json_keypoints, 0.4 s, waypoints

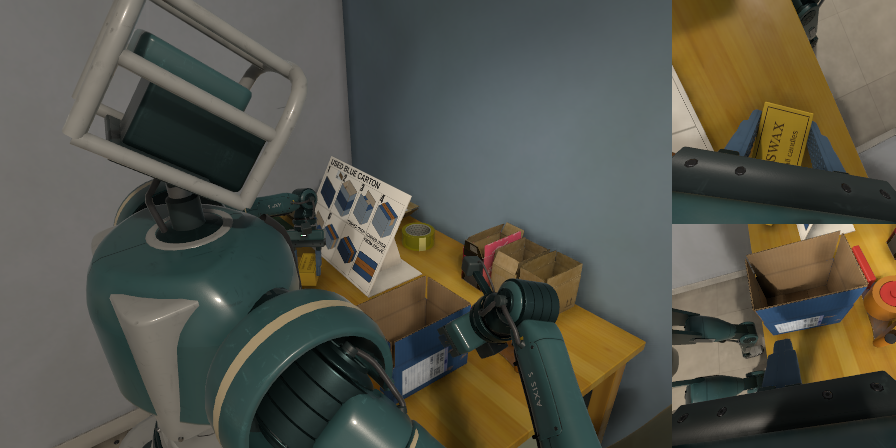R 372 -111 220, 5 64 -76, 100 -7 1, 0. L 419 456 47, -25 -30 -92, -76 65 -1, 55. Base. Camera -82 -497 756, 48 74 -46, 82 -57 -7
{"right": {"points": [366.5, -188.6, 311.3, 362.5, -110.6, 219.6, 382.4, -112.0, 219.8]}, "left": {"points": [448.7, 492.6, 157.4, 390.1, 480.7, 46.8, 447.6, 431.8, 47.3]}, "base": [0.0, 0.0, 0.000]}

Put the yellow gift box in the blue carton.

{"right": {"points": [366.3, -188.8, 311.4, 362.3, -110.8, 219.7, 382.3, -112.1, 219.9]}, "left": {"points": [451.7, 484.8, 313.7, 397.0, 469.4, 203.0, 447.0, 427.0, 203.6]}, "base": [0.1, 0.0, 0.000]}
